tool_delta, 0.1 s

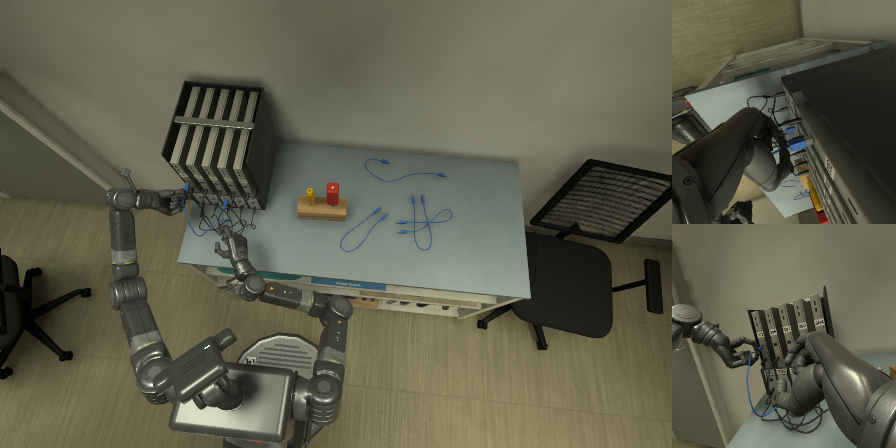R -398 1164 393, -79 39 48, 25 -51 82, 12, tips 17 28 106, 18 66 107, 6 44 75, -10 40 66, -21 39 60. L -514 1163 555, 91 20 36, 21 -98 2, 0, tips 18 -37 106, 19 -52 108, 7 -45 63, -10 -42 56, -22 -42 51. Base. Camera 1354, 1 93 36, 100 -1 0

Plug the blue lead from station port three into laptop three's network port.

R500500499500500500499t500500500i500500500m500500500r500500500l500500500 L503500501500500500500t501489494i502511492m500500500r500500500l501501501 B500500500
